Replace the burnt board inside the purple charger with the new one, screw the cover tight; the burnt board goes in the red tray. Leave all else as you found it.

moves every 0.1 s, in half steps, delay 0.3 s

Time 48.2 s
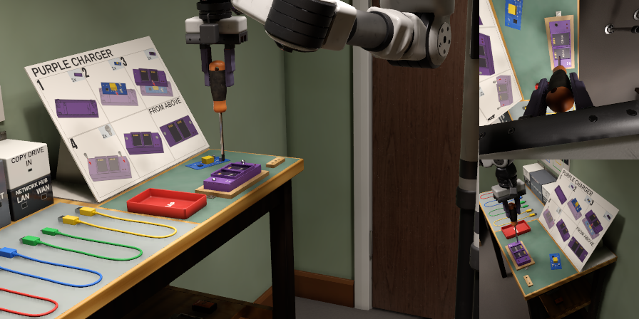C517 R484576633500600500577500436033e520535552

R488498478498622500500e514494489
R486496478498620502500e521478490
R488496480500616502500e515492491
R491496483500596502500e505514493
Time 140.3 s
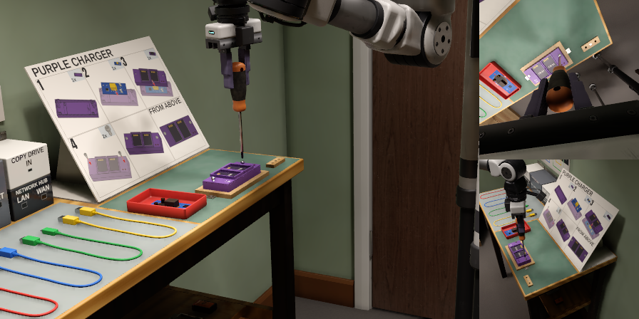C517 R493581651501600500560499580031e513525563

R501498496500376500500e505500495
R503500495500378500500e508492497
R504502497500396500500e502502498
R504504497500420498500e496510501
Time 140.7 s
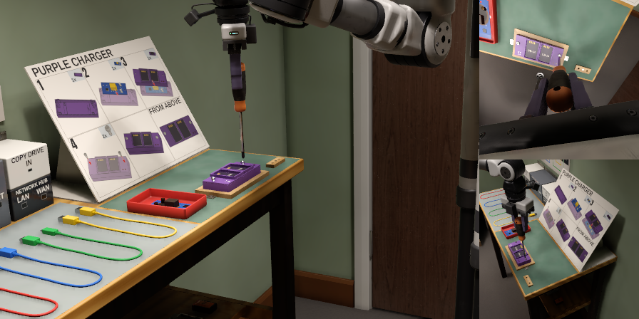C517 R493581650500600501476499597031e514525562

R502514500500454498500
R500520502500490500500
R498514502500544500500
R498506502500592500500
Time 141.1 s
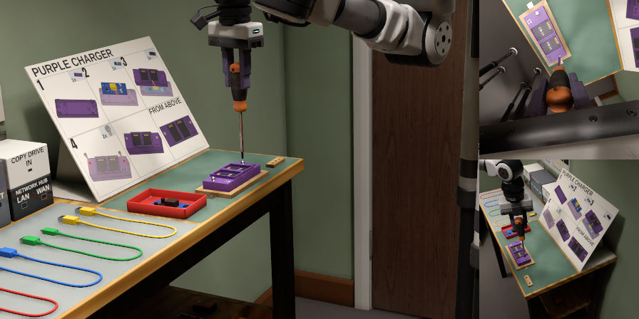C517 R494582650500600501421499561031e514526561

R496506503500618500500e484536503
R498506502500624500500
R498506502500624500500
R499506504500624500500
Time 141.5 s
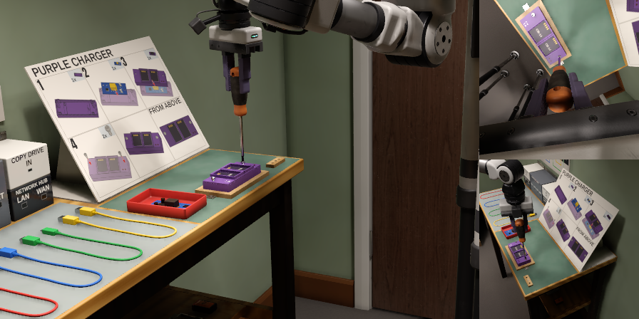C517 R493583650500600501450499587031e512531562

R501506504500624498500
R501506504500622500500e491516508
R503504504500622500500e495506505
R502504502498624500500e497496505
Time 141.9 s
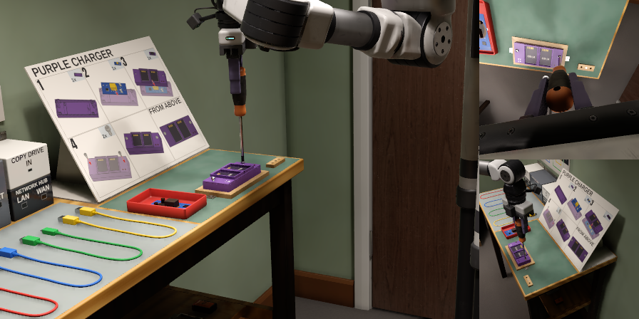C517 R493583651500600501534499594031e508539563

R502502502498624500500e497496505
R504502501500624500500e498498502
R504500499500624500500e500494502
R504500499498624500500
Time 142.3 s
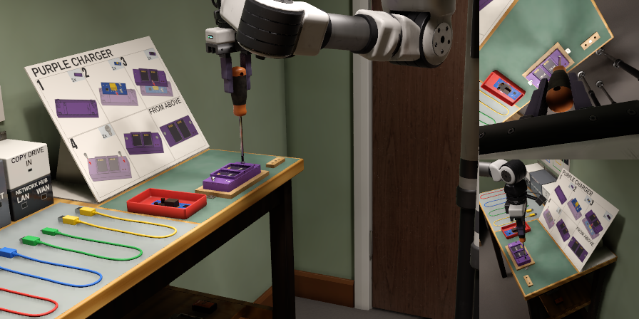C517 R494583652501600500594499535031e507539564

R504498497498622500500e502490500
R504500497500622500500
R503502495500620502500e504498497
R504504497498620502500e503494495
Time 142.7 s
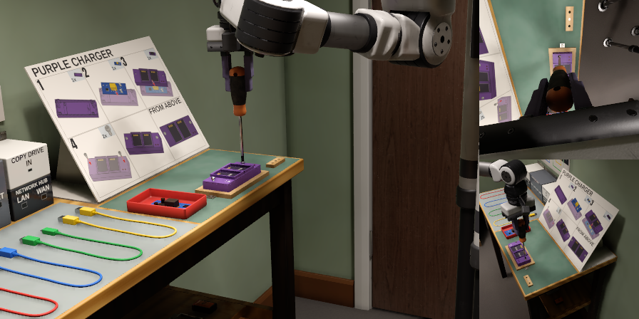C517 R494583652501600500587499450031e507539564

R501506496498620502500e503502493
R501506496498622500500e503496495
R499506494500622500500
R499506496500614500500e503510491
